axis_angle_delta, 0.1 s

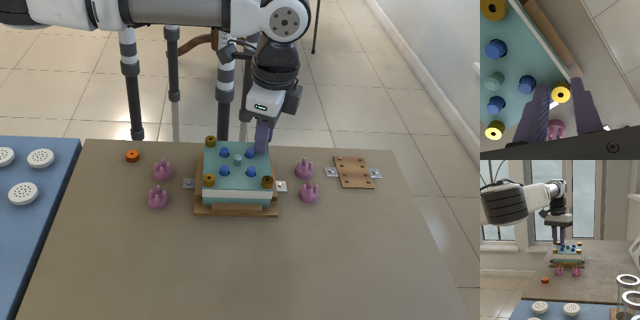R 531 378 69, -1 0 -100, -100 0 1, 24. Base. Camera 1017 473 489, -70 -19 -69, -34 94 8

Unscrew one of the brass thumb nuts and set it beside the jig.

position: 0.0 0.0 0.0; rotation: -0.02 0.01 -1.00 31.0
